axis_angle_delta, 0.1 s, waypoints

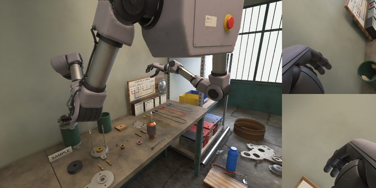R 543 -222 399, 71 29 -64, 60 24 77, 36, tips 15 21 124, 23 73 126, 5 73 126, -13 73 122, -34 73 109. L 558 291 354, 21 1 -98, -76 62 -16, 83, tips 15 2 124, 25 -96 125, 5 -96 125, -15 -96 122, -38 -95 107. Base. Camera -315 409 556, 81 -51 -29, -55 -83 -6

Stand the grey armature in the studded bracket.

right position: 0.0 0.0 0.0; rotation: -0.61 0.79 0.06 0.8; gripper: 3.7; thumb: 0.0 0.0 0.0; index: 0.0 0.0 0.0; middle: 0.0 0.0 0.0; ring: 0.0 0.0 0.0; little: 0.0 0.0 0.0
left position: -1.6 -2.2 -1.7; rotation: -0.81 0.58 0.08 6.8; thumb: 0.0 0.0 0.0; index: 0.0 -0.1 0.0; middle: 0.0 0.1 0.0; ring: 0.0 -0.1 0.0; little: 0.0 -0.1 0.0
base: 0.1 0.0 0.0
